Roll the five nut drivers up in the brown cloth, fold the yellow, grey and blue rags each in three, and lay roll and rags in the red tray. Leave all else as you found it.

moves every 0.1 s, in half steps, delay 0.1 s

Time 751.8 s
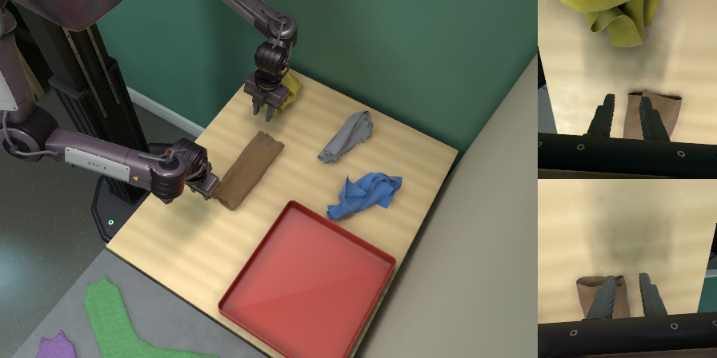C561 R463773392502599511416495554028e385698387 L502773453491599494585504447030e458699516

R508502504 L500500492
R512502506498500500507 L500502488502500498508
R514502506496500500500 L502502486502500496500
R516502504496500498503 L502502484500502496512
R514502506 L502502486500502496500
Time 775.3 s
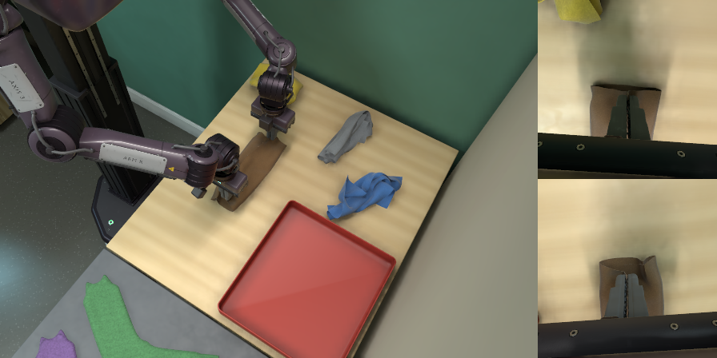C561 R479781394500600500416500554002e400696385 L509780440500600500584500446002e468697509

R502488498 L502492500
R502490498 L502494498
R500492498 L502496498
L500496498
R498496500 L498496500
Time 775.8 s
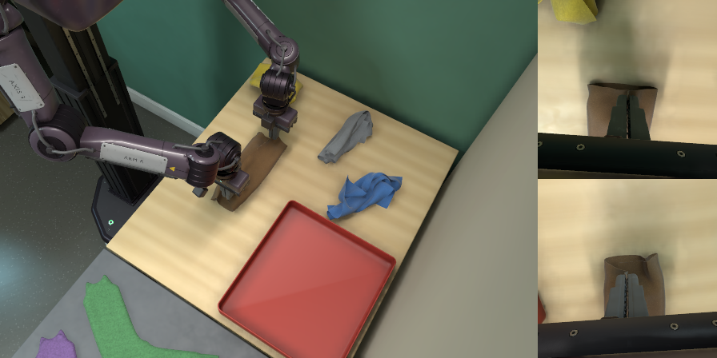C561 R480778393500600500416500554002e400696385 L510778440500600499584500446002e468697509

hold
hold
hold
R500498500 L500496500
R504494498 L502494498
R506490494 L506492496
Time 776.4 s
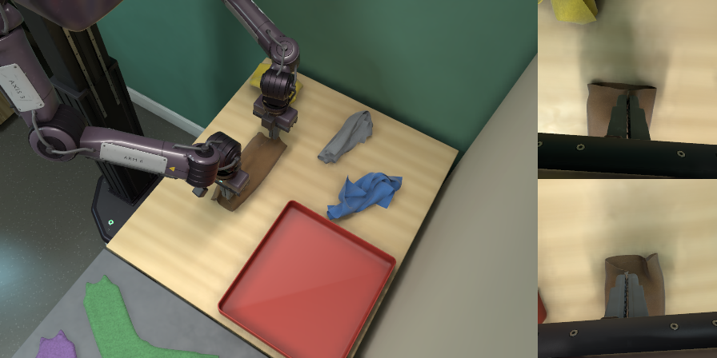C561 R480778393500600500416500554002e400696386 L510778440500600499584500446002e468697508

R506490494 L508490496
R508492492 L508490494
R508492492 L510490494502500498500
R510492492 L512492494
R512492492 L512494492
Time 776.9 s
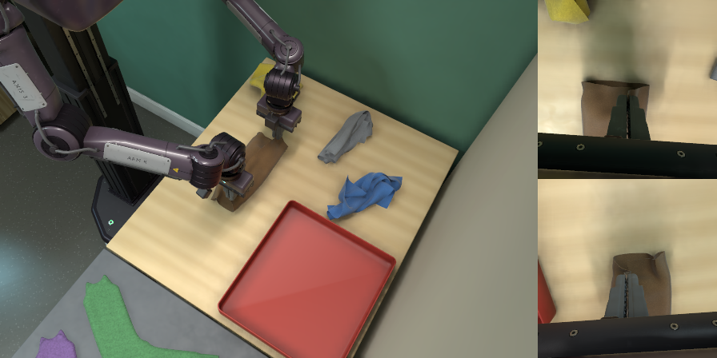C561 R482776391500600500416500554002e403695386 L513776438500600500584500446002e470697506

R512496490 L510496492
R512500490 L512498490
R514500490 L514498488
R516500490 L514500490
R516500490 L516502490
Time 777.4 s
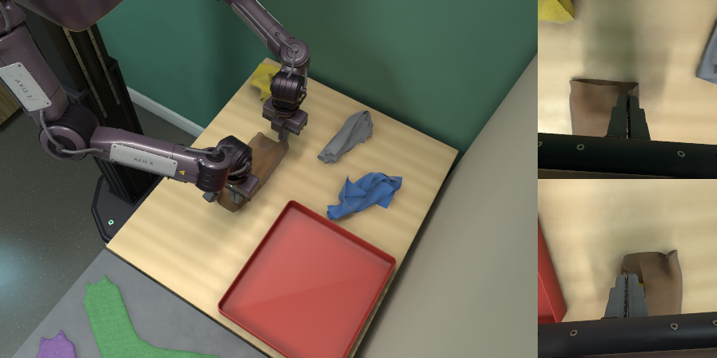C561 R486776388500600500416500554002e407694385 L517775436500600500584500446002e472696503

R514502490 L516502490
R512504490 L514502490
R514502490498500498500 L512504492
R512504492 L512506492498500498500
R512508494498500496500 L512506492498500496500
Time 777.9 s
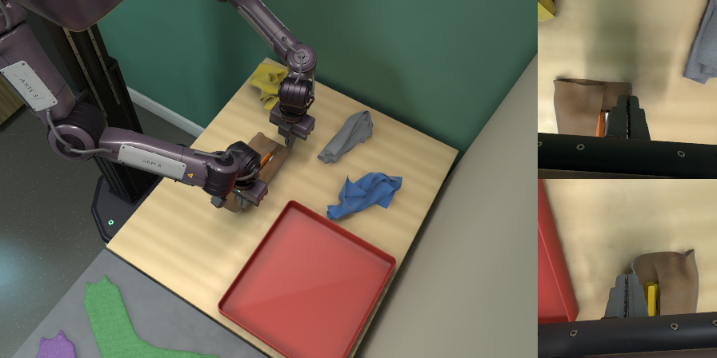C561 R491777386500600500416500554002e412692384 L521777433500600500584500446002e476694499

R512510492 L512508492498500496500
R508512492498500496500 L512510492496500496500
R510512494498500496500 L508512494496500496500
R506512494496500496500 L506514498498500496500
R504510496496500496500 L504512498498500496500
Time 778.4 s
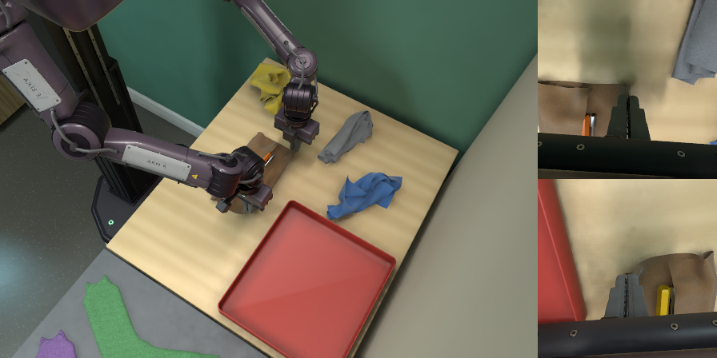C561 R494780383503600498416503554002e414690383 L525780430504600498584496446002e479693498

R500512498498500496500 L502510498498500496500
R500512500498500494500 L500512498496500496500
R500512498 L502512498496500496500
R500512500498500496500 L500512500498500496500
R500510500498498496500 L500510500498500496500
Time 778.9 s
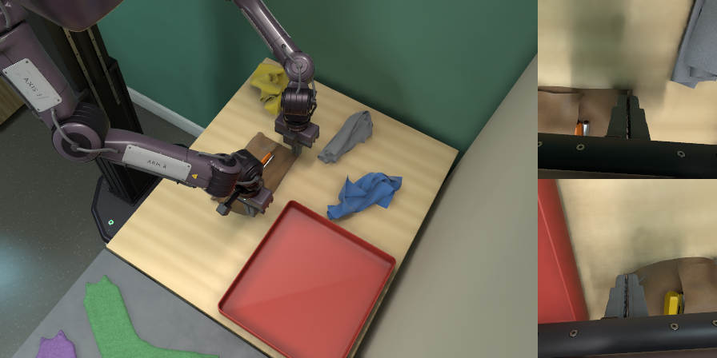C561 R496784383507600496416508554002e414690382 L526784430507600495584492446002e479692499

R498508500 L498508500498500496500
R496504500498500498500 L498504502
hold
hold
hold
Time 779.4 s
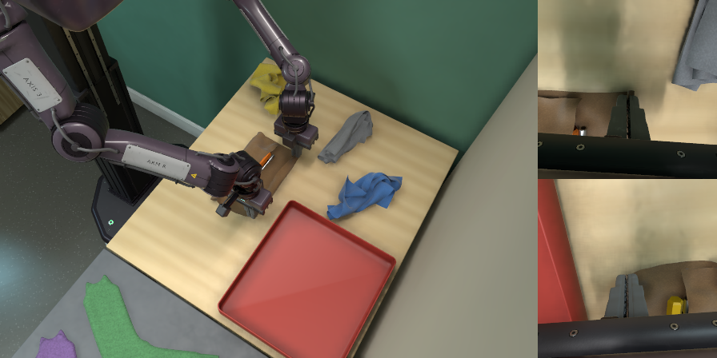C561 R496786383509599494416510553002e413690382 L526786430509599495584489447002e479693500

R498500500500500500510 L498498500500500500510
R500500500500500500504 L498498500500500500504
R500498500500500500506 L498498500500500500507
R500498500 L500498500
R500498500500500500510 L500498498
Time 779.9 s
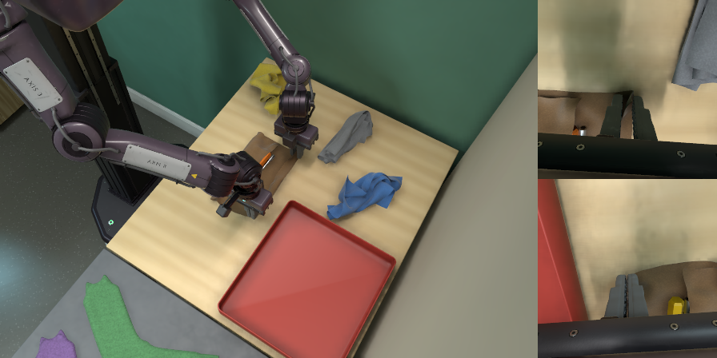C561 R496786382509599494416510553003e414690382 L527786430509599495584490447012e480692499

R500498498
R500498498500500500506 L498498498500500500511
R500498500 L500498500
R500498500500500498503
R498494500500502500500 L498496500500500500503
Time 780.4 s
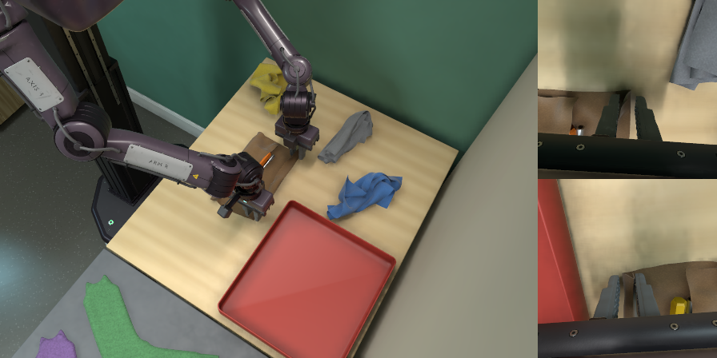C561 R497786382508600494416510553018e415690382 L527786429509599495584490447018e480692498

R496490500 L498490500500500502505
R498480502502500502500 L498480500502500504500
R498472500502500504504 L498472502
R498470502502500504500 L496470500502500504500
R496472502502500504500 L496472502502500504503
